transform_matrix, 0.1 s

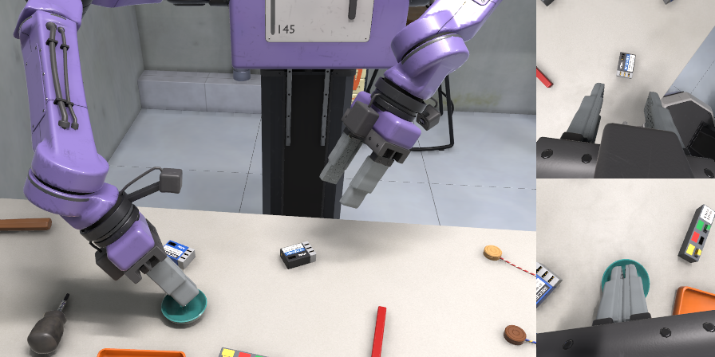R 629 -201 32, 6 56 -82, 89 35 31, 3. L 515 10 118, 19 -47 -86, -93 -38 0, 50. Camera 1089 -86 542, -81 -1 -58, -1 100 0
right matrix: -0.461 0.885 0.061 0.629 0.748 0.351 0.563 -0.201 0.477 0.305 -0.824 0.032; gripper: 0.003
left matrix: 0.327 -0.926 0.189 0.515 -0.799 -0.377 -0.469 0.010 0.506 0.003 -0.863 0.118; gripper: 0.050

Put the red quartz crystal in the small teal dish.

right matrix: -0.463 0.884 0.064 0.629 0.748 0.351 0.563 -0.200 0.475 0.309 -0.824 0.032; gripper: 0.000
left matrix: 0.327 -0.926 0.189 0.515 -0.800 -0.377 -0.467 0.010 0.504 0.002 -0.864 0.118
